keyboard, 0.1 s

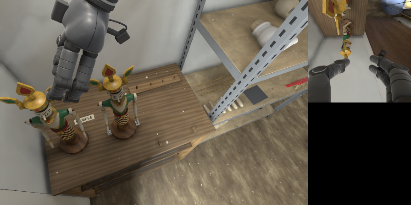R -169 317 224, -50 79 -34, 36 -17 -92, 55, tips 0 -39 177, 15 38 179, -15 38 178. Base. Camera 801, 8 87 49, 100 -9 0

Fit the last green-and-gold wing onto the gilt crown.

> d1 r1 s2 x1
